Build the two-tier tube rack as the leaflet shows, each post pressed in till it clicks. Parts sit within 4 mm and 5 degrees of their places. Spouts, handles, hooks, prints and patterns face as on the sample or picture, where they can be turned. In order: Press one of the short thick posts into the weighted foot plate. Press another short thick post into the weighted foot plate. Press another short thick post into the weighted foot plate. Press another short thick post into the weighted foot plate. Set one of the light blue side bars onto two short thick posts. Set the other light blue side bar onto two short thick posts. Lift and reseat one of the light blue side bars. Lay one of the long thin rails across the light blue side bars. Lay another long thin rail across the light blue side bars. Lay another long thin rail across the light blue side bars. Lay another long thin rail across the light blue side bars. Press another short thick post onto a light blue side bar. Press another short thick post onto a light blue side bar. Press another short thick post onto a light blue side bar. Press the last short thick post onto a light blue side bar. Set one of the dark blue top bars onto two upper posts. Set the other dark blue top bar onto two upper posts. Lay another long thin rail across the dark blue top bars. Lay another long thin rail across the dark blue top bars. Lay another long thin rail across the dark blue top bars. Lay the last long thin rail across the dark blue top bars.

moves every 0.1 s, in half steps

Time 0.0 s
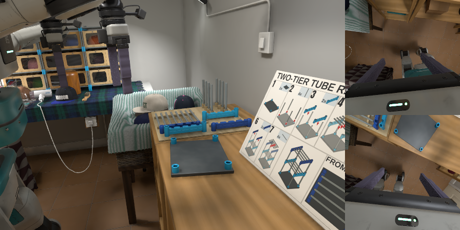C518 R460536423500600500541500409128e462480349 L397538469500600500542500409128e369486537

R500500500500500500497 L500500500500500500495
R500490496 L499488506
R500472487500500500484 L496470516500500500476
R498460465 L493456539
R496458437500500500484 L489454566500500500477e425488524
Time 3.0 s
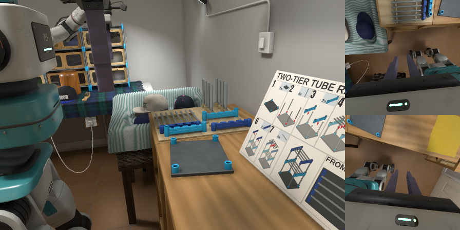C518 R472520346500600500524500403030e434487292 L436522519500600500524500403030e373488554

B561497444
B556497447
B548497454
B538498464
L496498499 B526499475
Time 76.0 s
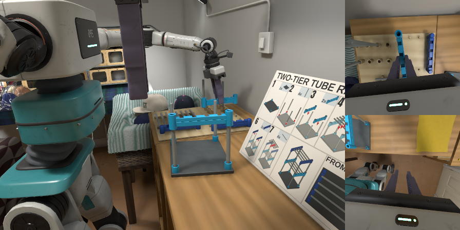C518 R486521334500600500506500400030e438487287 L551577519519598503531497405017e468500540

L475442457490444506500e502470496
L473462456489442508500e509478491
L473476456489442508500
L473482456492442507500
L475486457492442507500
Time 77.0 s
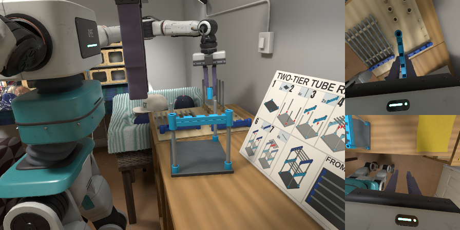C518 R486521334500600500506500400030e438486287 L537563495503600502599497485017e472492535

L475486457498442508500
L473486456498442508500e510484485
L473486456498442508500
L475486457501442507500
L475486457502442508500
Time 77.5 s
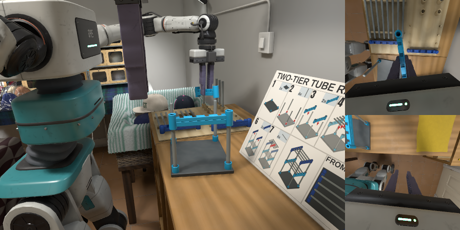C518 R486521334500600500506500400030e438487287 L530559483495600501592504539017e475489531

L475486457502442508500
L475486457502442508500
L475486457504442509500
L475486457507442508500
L473486456507442508500
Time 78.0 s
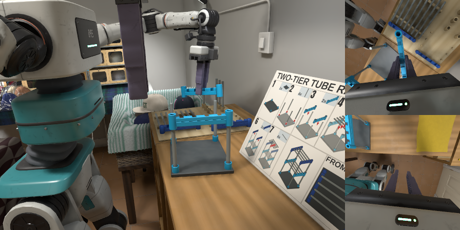C518 R486521334500600500506500400030e438487287 L523556472487599500558507581017e479486525

L473486456507442508500e510480476
L475488457507444508500
L477490458510446507500
L477496463510448507500
L483508473506462506500
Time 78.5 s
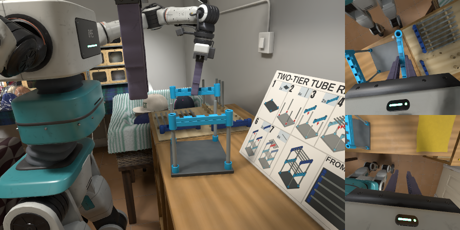C518 R486521334500600500506500400030e438487287 L516553460480598500509502600017e482482518

L491516484503478504500
L495514493501490503500
hold
L500500500
hold
hold
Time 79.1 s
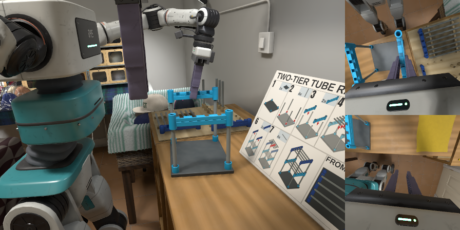C518 R486521334500600500506500400030e438487287 L514555458478598499499501600017e483483517

L502502501501498498500
L502504501503498499500
L502510501
L500518500
L500522500
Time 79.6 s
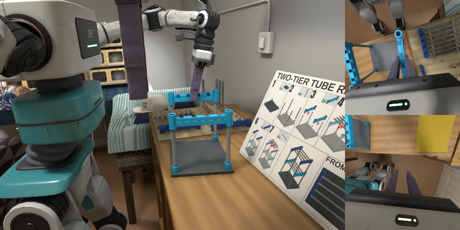C518 R486521334500600500506500400030e438487287 L515557458479598500498500600017e483484517

L499522502
L501520503
hold
hold
hold
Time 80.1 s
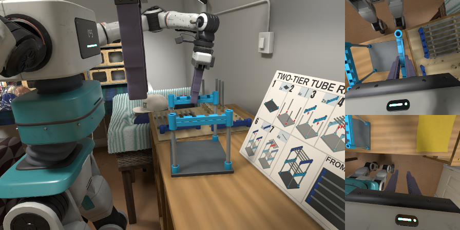C518 R486521334500600500506500400030e438487287 L515559458479598500498500600017e483485517

L500520500
L500530500
L499528502
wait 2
L501512503
L501508503500498500513
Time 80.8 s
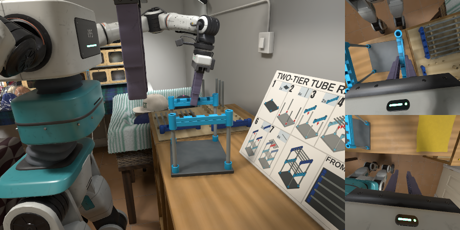C518 R486521334500600500506500400030e438487287 L515561458479598500498500600017e483486517

L501506503
hold
L500504500500500500500
hold
hold
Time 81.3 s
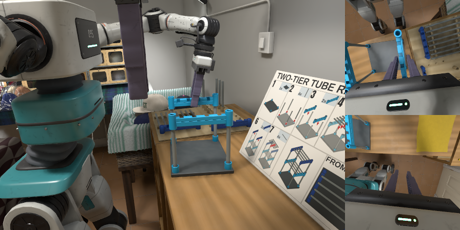C518 R486521334500600500506500400030e438487287 L515562458479598500497500600030e483486517

L500500500
L500498500
L500480500500500500497
L500458500
L501436494
L500424482501500498500
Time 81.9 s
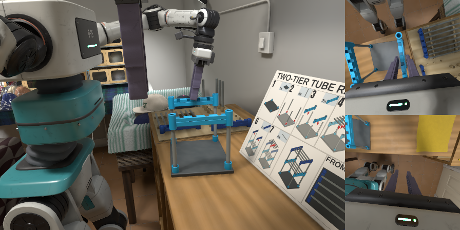C518 R486521334500600500506500400030e438487287 L515556458479598500497500600027e483483517

L499444450501500494500
L501474417500500491500e516474445
L502498402499502488500
L503512400500502487500
L502518402499500488500
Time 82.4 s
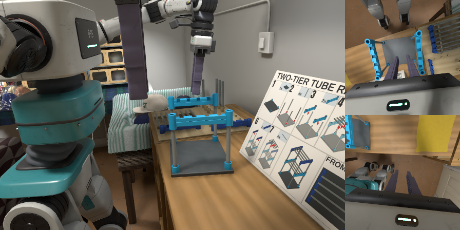C518 R486521334500600500506500400030e438487287 L515547437488599500498499600027e487477502

L502518402499500488500
L504520403498500487500
L503526404498500487500
L502540424499500488500
L501552446
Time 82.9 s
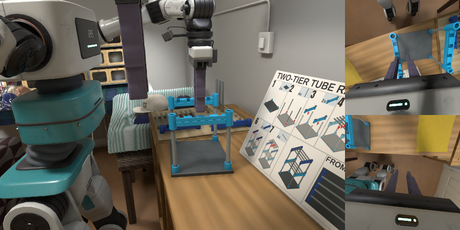C518 R486521334500600500506500400030e438487287 L516554411498600501498499600027e490479481

L502550471497500496500
L500552491
L502556492500502500475
hold
L506504497502500501500
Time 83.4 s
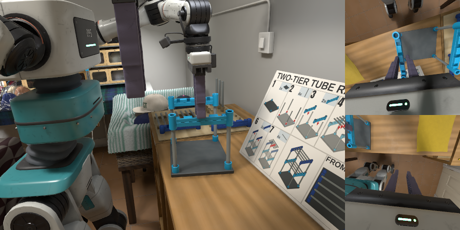C518 R485520335501600500506500400030e438487287 L516556409501600499498501600025e490480479

L506504497500500500510
L505508496500500500500
L498506504500500500511
hold
R503502499 L501508503
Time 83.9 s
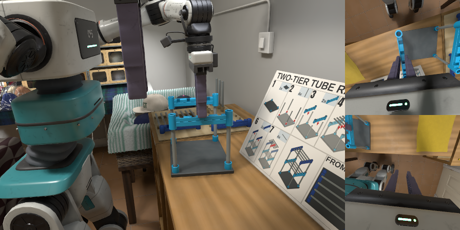C518 R486521334500600500506500400030e438487287 L517556408501600499498501600027e490480479

hold
hold
L498508499502500501505
L496520495
R501502498 L497526496502500501500
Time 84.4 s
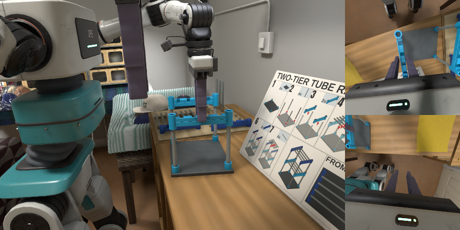C518 R486521334500600500506500400030e438487287 L516559408500600500498500600025e491481478

L500524500
L500514500
L500504500
L500500500
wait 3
L500500500500500500470
hold
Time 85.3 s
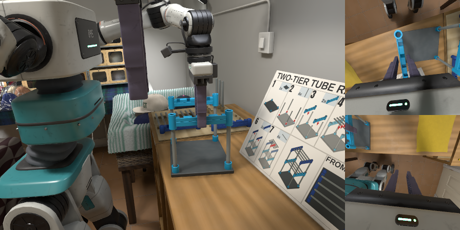C518 R486521334500600500506500400030e438487287 L516562408500600500498500600030e491483478

hold
hold
hold
hold
L500498500
L500494500
